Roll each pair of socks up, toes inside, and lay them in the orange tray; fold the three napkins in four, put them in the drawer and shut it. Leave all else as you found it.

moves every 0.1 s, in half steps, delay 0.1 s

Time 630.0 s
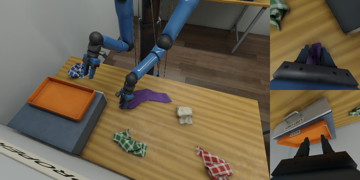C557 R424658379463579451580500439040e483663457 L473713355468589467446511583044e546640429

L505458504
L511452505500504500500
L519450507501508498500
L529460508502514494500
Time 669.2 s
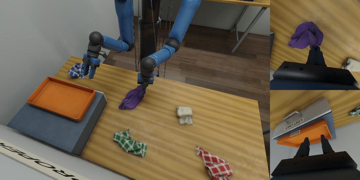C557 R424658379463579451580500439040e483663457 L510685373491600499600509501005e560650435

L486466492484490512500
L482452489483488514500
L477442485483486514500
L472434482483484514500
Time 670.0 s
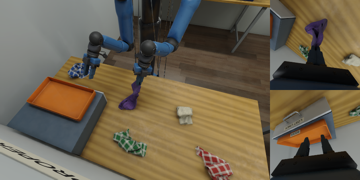C557 R424658379463579451580500439040e483663457 L501662366476593473594529517005e558650435

L478432477492484512500
L480430476494486513500
L481432472494486513500
L482432470496486513500
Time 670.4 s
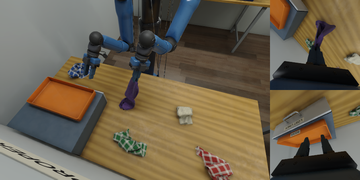C557 R424658379463579451580500439040e483663457 L496647361471589465589539525005e553645431

L482432470497486512500
L483430472497488510500
L483432472499488510500
L483432472501486511500
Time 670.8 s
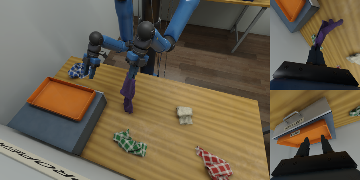C557 R424658379463579451580500439040e483663457 L492632355468586460582547533005e548638424

L481430472501486511500
L481432472502488509500
L485438473502490507500
L488446478500490506500
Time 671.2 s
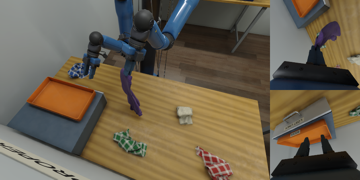C557 R424658379463579451580500439040e483663457 L488617348466584458575552542005e543628416

L492462485500492506500
L494478492
L499490498
L500496500500498500500
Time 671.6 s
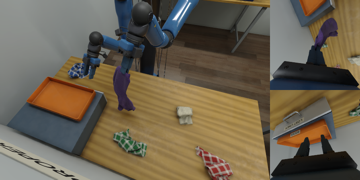C557 R424658379463579451580500439040e483663457 L486610345465583457571554545005e540621412

hold
hold
hold
hold
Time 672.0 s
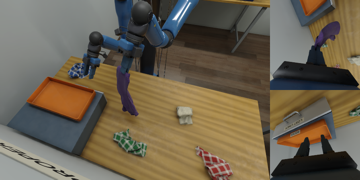C557 R424658379463579451580500439040e483663457 L486610345465583456571553546005e540621412

hold
hold
hold
hold
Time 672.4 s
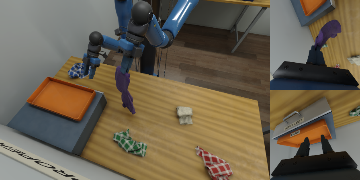C557 R424658379463579451580500439040e483663457 L486610345465583456571553546005e540621412

hold
hold
hold
hold
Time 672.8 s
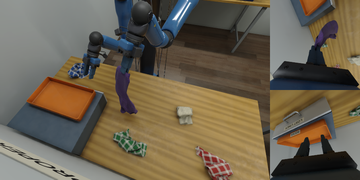C557 R424658379463579451580500439040e483663457 L486610345465583456571553546005e540621412

hold
hold
hold
hold
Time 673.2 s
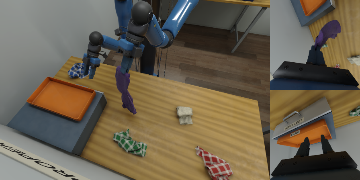C557 R424658379463579451580500439040e483663457 L486610345465583456571553546005e540621412

hold
hold
hold
hold
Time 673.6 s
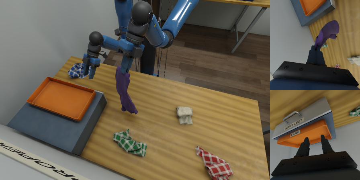C557 R424658379463579451580500439040e483663457 L486610345465583456571553546005e540621412

hold
hold
hold
hold
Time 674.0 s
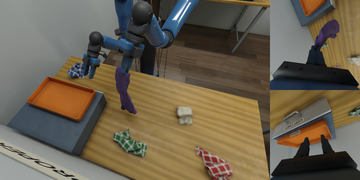C557 R424658379463579451580500439040e483663457 L486610345465583456571553546005e540621412

hold
hold
hold
hold
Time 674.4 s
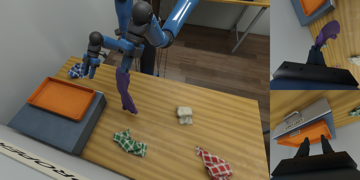C557 R424658379463579451580500439040e483663457 L486610345465583456571553546005e540621412

hold
hold
hold
hold
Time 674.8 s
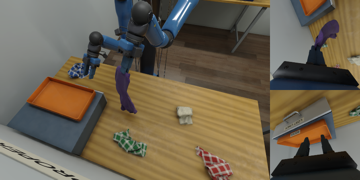C557 R424658379463579451580500439040e483663457 L486610345465583456571553546005e540621412

hold
hold
hold
hold
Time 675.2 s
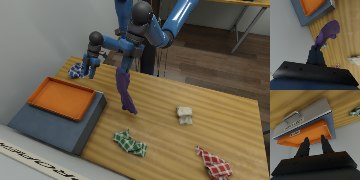C557 R424658379463579451580500439040e483663457 L486610345465583456571553546005e540621412

hold
hold
hold
hold
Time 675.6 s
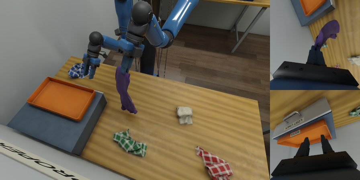C557 R424658379463579451580500439040e483663457 L486610345465583456571553546005e540621412

hold
hold
hold
hold
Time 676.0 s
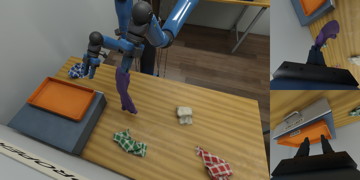C557 R424658379463579451580500439040e483663457 L486610345465583456571553546005e540621412

hold
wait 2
L499504502502500499500
L499512504506500495500
L496524505507500496500
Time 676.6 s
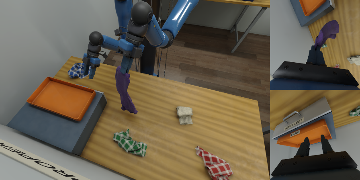C557 R424658379463579451580500439040e483663457 L486611345466584458572552546005e540621412

L495536509507500496500
L494546513507500496500
L494550513506500495500
L494554513505500497500
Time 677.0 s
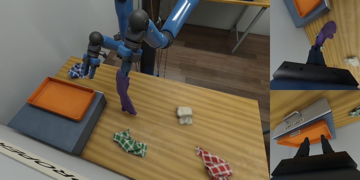C557 R424658379463579451580500439040e483663457 L485619347469587462573547549005e540622414

L498552516505500497500
L505548520505502497500
L512540524
L521534529
